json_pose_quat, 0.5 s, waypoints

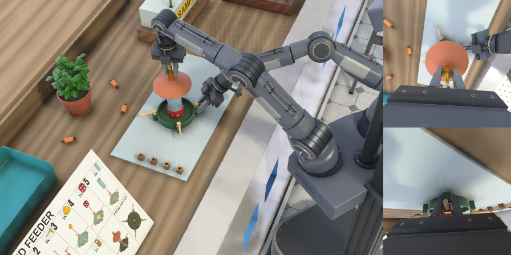R 479 408 1018, 22 60 -77, -94 34 0, 19. L 510 490 1229, 0 0 -100, -69 -72 0, 26. Base. Camera -742 1033 2536, 58 -28 -77, -50 -87 -6
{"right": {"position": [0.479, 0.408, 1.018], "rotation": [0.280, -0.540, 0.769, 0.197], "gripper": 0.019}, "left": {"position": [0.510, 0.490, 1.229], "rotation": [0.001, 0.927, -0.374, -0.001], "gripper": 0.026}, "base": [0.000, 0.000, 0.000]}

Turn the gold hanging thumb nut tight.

{"right": {"rotation": [0.280, -0.540, 0.768, 0.198], "gripper": 0.014}, "left": {"position": [0.510, 0.491, 1.229], "rotation": [0.000, 0.579, -0.816, -0.001], "gripper": 0.018}}
